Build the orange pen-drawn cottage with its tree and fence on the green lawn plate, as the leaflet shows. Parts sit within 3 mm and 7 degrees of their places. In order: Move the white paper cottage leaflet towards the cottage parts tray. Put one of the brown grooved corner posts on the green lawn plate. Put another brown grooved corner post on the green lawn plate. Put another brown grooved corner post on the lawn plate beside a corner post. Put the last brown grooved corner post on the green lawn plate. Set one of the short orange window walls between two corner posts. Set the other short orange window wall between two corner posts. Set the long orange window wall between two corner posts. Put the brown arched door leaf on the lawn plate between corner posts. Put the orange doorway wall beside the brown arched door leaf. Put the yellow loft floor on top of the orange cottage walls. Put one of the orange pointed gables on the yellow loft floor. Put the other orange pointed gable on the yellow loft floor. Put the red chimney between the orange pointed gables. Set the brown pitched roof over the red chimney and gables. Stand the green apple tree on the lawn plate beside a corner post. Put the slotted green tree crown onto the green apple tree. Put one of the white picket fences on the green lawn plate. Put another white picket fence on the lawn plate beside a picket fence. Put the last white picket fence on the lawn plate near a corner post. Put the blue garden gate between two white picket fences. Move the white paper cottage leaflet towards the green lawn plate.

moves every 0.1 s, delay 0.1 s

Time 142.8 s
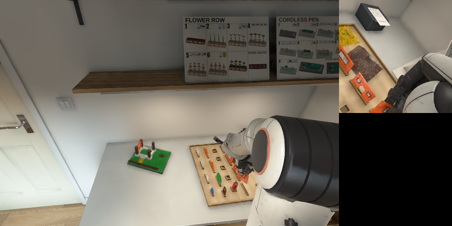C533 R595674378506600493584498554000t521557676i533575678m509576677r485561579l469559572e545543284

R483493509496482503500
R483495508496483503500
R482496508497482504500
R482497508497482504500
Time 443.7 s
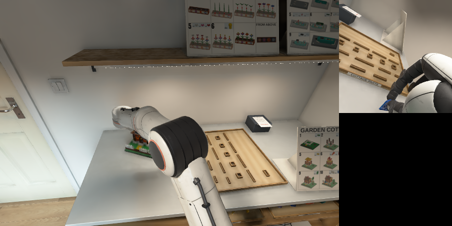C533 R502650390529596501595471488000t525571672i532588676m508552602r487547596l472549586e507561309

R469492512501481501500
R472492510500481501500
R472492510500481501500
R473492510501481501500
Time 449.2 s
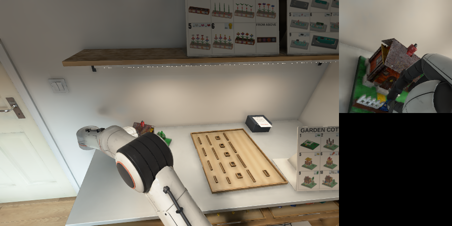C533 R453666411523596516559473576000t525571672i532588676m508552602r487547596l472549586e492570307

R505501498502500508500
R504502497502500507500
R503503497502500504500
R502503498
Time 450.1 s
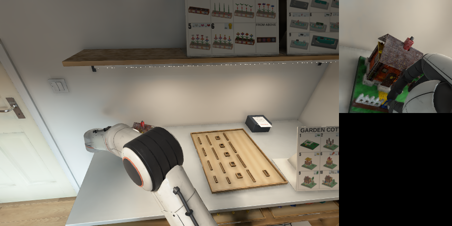C533 R453668411512597520562477575000t525571672i532589676m508552602r487547596l472549586e495566306

Rt496484503i498507499
Rt499496501i498509500
Rt501505499i500513502
Rt502509499i500510502
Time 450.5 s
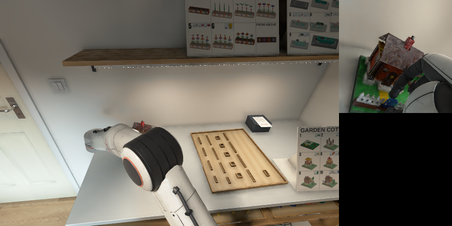C533 R454668411513597520562477575000t522560674i530602676m508551602r487547596l472549586e495566306

Ri500505502
Ri499501501
hold
hold
R501496499
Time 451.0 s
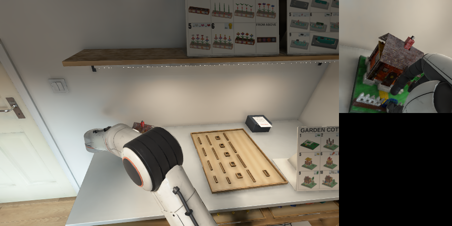C533 R454668411513597520562477575000t523566673i530608678m508551602r487547596l472549586e495566306

R501493499
R501487499
R501483499
R501481500
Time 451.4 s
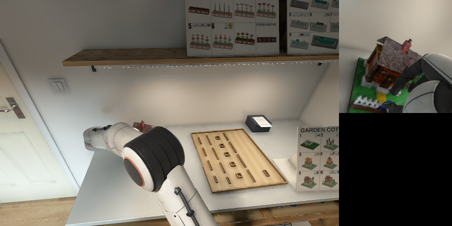C533 R454665410513597520562477575000t523566673i530607678m508551602r487547596l472549586e496565305

R501483500
R501490499
R501496499
hold
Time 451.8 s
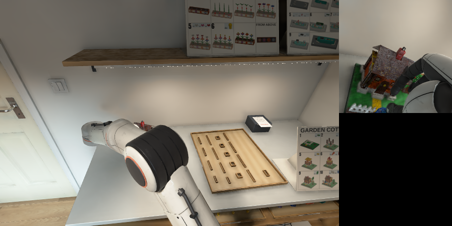C533 R454659411513597520562477575000t523566673i530607678m508551602r487547596l472549586e497563304

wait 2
R501497499
R501492499e500493500
R501483499e500484500
R501476499e500478500
R501473499e501478500
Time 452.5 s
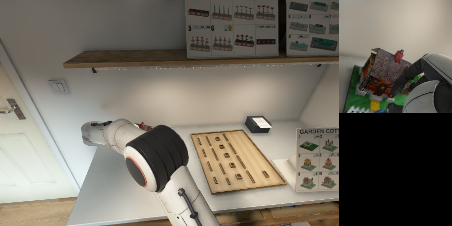C533 R454659411513597520562477575000t523566673i530607678m508551602r487547596l472549586e497562303

R501475499e501479500
R501476499e500479500
R501479499e500480501
R501479500e500480501
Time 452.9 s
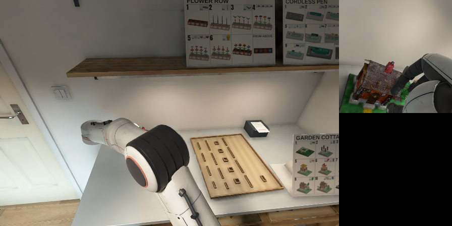C533 R454658411512597520562477575000t523566673i530607678m508551602r487547596l472549586e497561303

R501479499e500480501
R501480499e499480501
R501485499e498482502
hold
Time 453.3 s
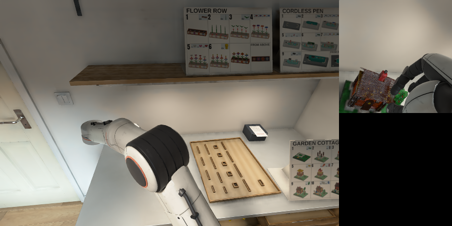C533 R454658411513597520562477575000t523566673i530607678m508551602r487547596l472549586e497562303

hold
hold
hold
hold
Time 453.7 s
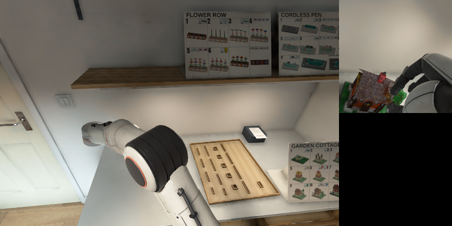C533 R454660411513597520562477575000t523566673i530607678m508551602r487547596l472549586e497563304

hold
B500494500
B500484500
B500471500
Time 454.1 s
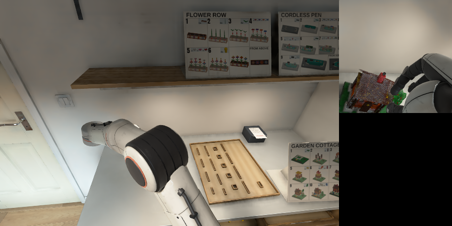C533 R454660411513597520562477575000t523566673i530607678m508551602r487547596l472549586e498563304

B499460500
B499450500
B499445500
B499440501
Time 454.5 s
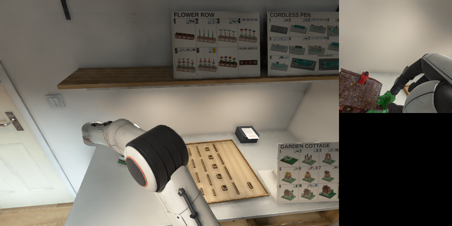C533 R454659411513597520562477575000t523566673i530607678m508551602r487547596l472549586e498563304

B499438501
B499436500
B499441500
B500446500
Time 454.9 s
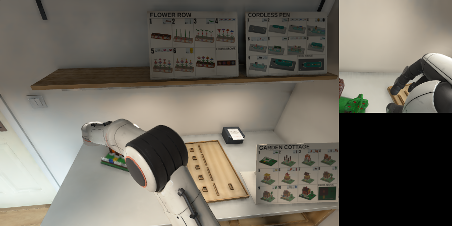C533 R454659411513597520562477575000t523566673i530607678m508551602r487547596l472549586e500563304

B500453500
B499462500
B499474500
B500486500
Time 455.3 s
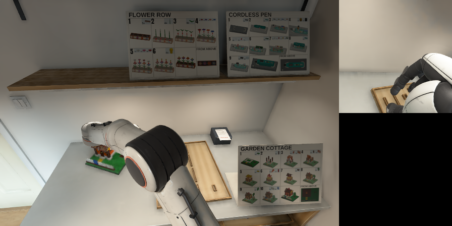C533 R453660411512597520562477575000t523566673i530607678m508551602r487547596l472549586e496563303

hold
hold
hold
hold
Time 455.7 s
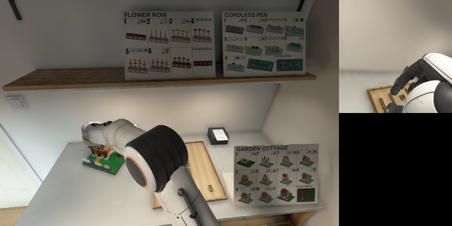C533 R453660411512597520562477575000t523566673i530607678m508551602r487547596l472549586e497563304

hold
R505498500t498472503i504489500m499514551r499507499l499504500
R510497500499499500500t499473503i504491500m499540572
R519495501t498474502m502542559
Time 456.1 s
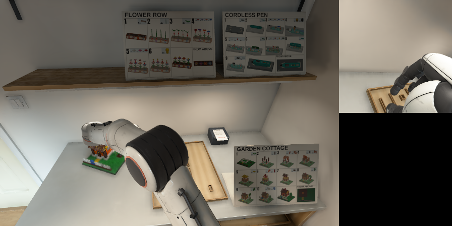C533 R454659411513597520562477575000t523560674i531605678m507549615r487548595l472550586e497563304

R527493502498498501500m502533524r500502500l500502500
R536492503497497502500m501515507r500502500l500502500
R544490503497497501500r500502500
R549489504496496501500r500502500l500501499
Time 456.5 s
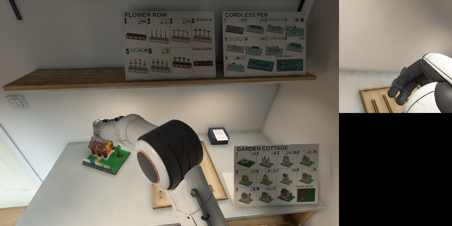C533 R465657412511598517560480578041t521535676i534599678m509595676r486554595l470554586e505557302

R552489505495495502500r500502500l500501499
R553489505495495501500r500502499
R551489504495495501500
R552488504495495501500
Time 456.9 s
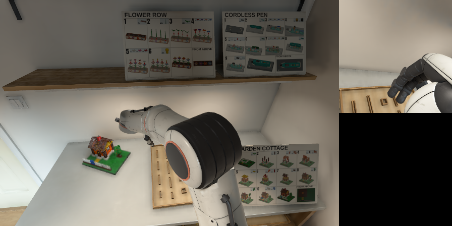C533 R486654414508599511554487583043t521534676i534599678m509599678r486557594l470555585e518550297

R553488504494495502500
R553488503494494502500
R552488502494494501500
R553488501494494501500
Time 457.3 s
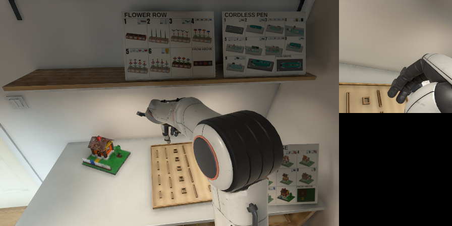C533 R511649415504600501545498589043t521534676i534599678m509599678r486557594l470556585e530546292

R553489500494494502500
R553489499494494502500
R552489498494493501500
R551489497494493501500
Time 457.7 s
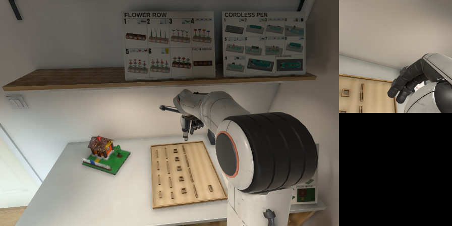C533 R534644415501600491536508593043t521534676i534599678m509599678r486557594l470556585e537545291

R553489496493494501500
R552489494493494501500
R552489493493493502500
R551490491494493502500
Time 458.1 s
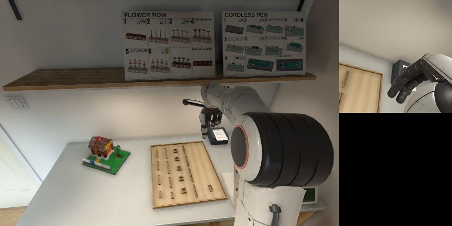C533 R553640413500598482528517594043t521534676i534599678m509599678r486557594l470556585e542545292

R550490490494493501500
R549490489493494501500
R549490488493494501500
R550490487494494501500
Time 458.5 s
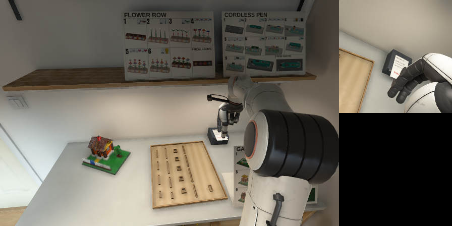C533 R575636409499596472517527595043t521534676i534599678m509599678r486557594l470556585e548548296

R550490486494494501500
R548491485494494501500
R548491485494495501500
R548490485494495501500
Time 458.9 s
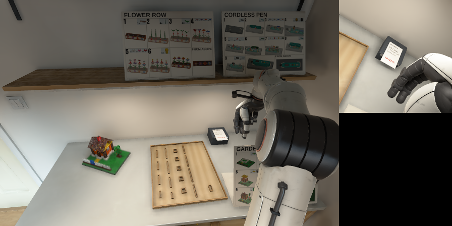C533 R597632403500593464507536593043t521534676i534599678m509599678r486557594l470556585e557551301

R548490485494495501500
R545491486495496501500
R542494486495497501500
R535499488496497500500
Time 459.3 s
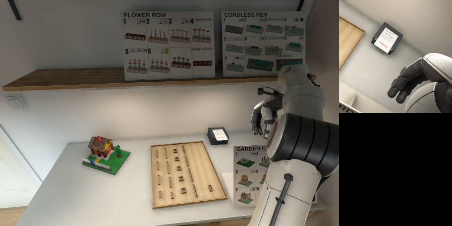C533 R620627396501590457499543590043t521534676i534599678m509599678r486557594l470556585e570560308

R526504491497498500500
R513507495498498500500
R505508497
hold
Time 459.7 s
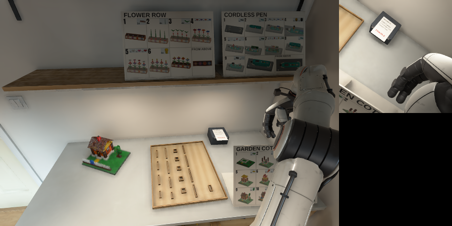C533 R630629393501589454496546588043t521534676i534599678m509599678r486557594l470556585e574564310

R499500499
hold
hold
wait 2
R498499498
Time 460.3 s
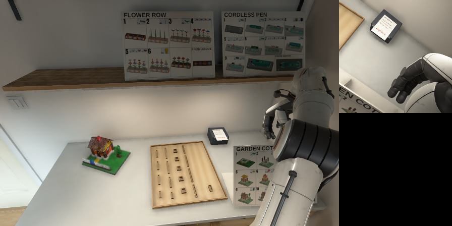C533 R630630393502588453496547588043t521534676i534599678m509599678r486557594l470556585e575564310

R497499498
hold
hold
hold
R500501497
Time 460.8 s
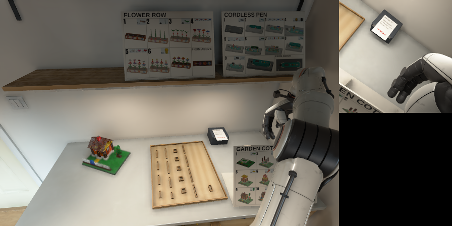C533 R630630393502588453496547588043t521534676i534599678m509599678r486557594l470556585e574564310

R500505496
R502511493
R503515491500501499500
R503517489
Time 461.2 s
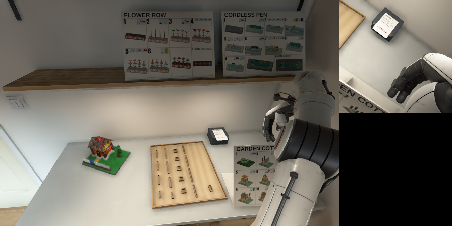C533 R630634391502588453496547588043t521534676i534599678m509599678r486557594l470556585e574563309

R502516490
R502512492
R501506495
R500502497
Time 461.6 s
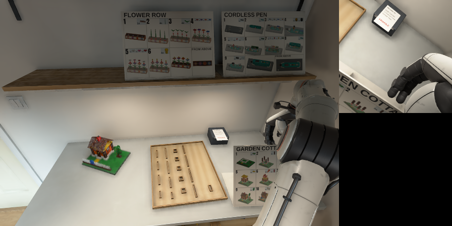C533 R632641388502588453497547588043t521534676i534599678m509599678r486557594l470556585e574561307

hold
R499499499
hold
Rt500502500i500498500m500498500
Rt500504500i500496500m500496500
Rt500504500i500496500m500496500
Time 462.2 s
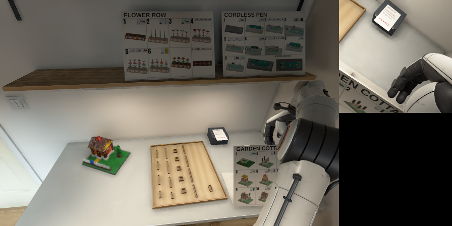C533 R632641387502588453497547588041t521535676i534597678m509598678r486557594l470556585e574561307

Rt500504500i500496500m500495500
Rt500503500i500496500m500496500
Rt500503500i500496500m500495500
Rt500503500i500496500m500495500
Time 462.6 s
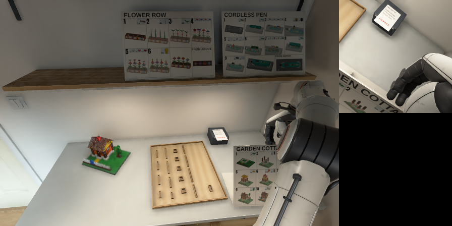C533 R632641387502588453497547588030t521540676i534591678m509591678r486557594l470556585e574561307

Rt500504500i500496500m500495500
Rt500504500i500496500m500495500
Rt500504500i500496500m500495500
Rt500504500i500496500m500495500
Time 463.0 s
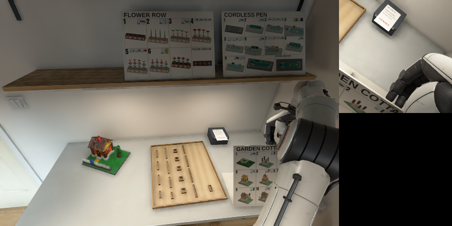C533 R632641387502588453497547588019t522545676i534586678m509585678r486557594l470556585e574561307

Rt500504500i500495500m500495500
Rt500504500i500495500m500495500
Rt500504500i500495500m500495500
Rt500504500i500495500m500495500
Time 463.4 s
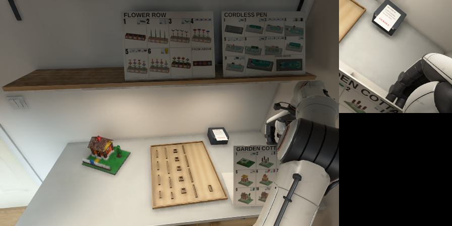C533 R632641387502588453497547588009t522549676i534581678m509579678r486557594l470556585e574561307

Rt499504500i500495500m500495500
Rt499504500i500495500
Rt500504500i500496500m500500499
Rt501504498i499498499m500497498
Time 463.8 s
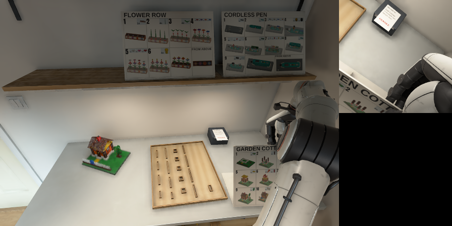C533 R632641388502588453497547588001t521553677i534575678m509575678r486557594l470556585e574561307

Rt502515495i498493497m499491496r499500497l500500497
Rt503525490i497488495m498486494r500500496l501500496
Rt503528489i497487494m498486493r500500496l501501496
Rt503528489m499486493r500500496l501501496
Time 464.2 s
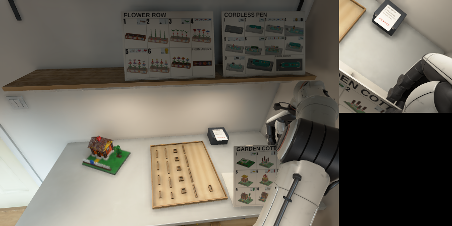C533 R632642387502588453497547588000t521555676i533574678m508574678r486557590l470556581e574561307

R499497496501501500500r500500496l501501496
R499495493502501500500r500501496
R499492488504500501500r500501496l500501497
R500490484506500501500
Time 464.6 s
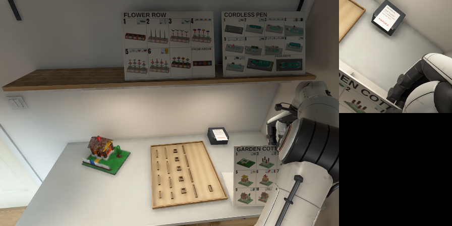C533 R632640385501590456497544590000t521556676i533574677m509574678r486558585l470557577e572558303

R500489479508500500500r499501496l500501497
R500488477509500500500
R500488476509500500500i497487495r499501497l500501497
R500489476509500501500
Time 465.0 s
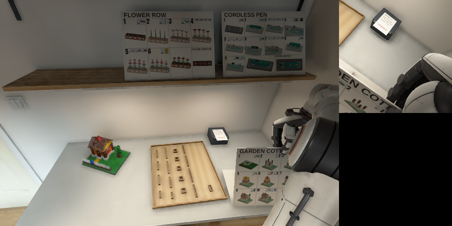C533 R632636377502595468497532595000t522556676i533574677m509574678r486558581l469559573e567550292

R500491475509500501500r500502498l500501499
R500491475509500500500
R500491477508501501500
R500492481506501501500
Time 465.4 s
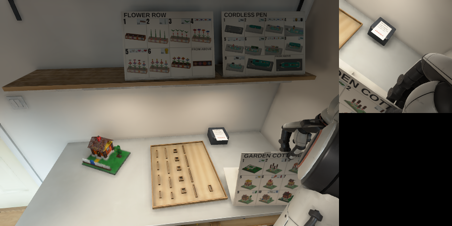C533 R632633367501598482497518598000t522556676i534574678m509574678r486560579l469560572e561545281

R500492487504500501500
R499490492
R499488496500500500500
R500488498500500500500
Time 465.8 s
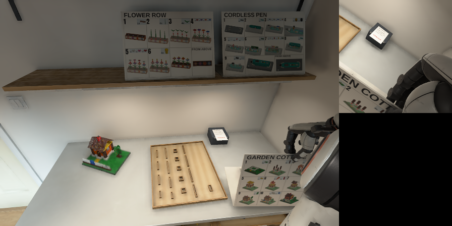C533 R632630364500599486497514599000t522556676i534574678m509574678r486560579l469560572e558544277

R500489499
R499491500
hold
R499498500
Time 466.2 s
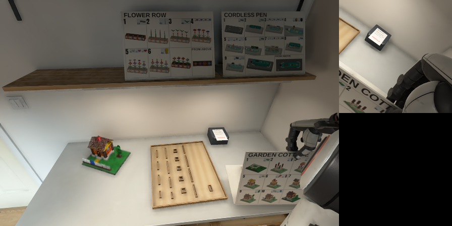C533 R632626364500599486497514599000t522556676i534574678m509574678r486560579l469560572e558544277

hold
hold
hold
hold
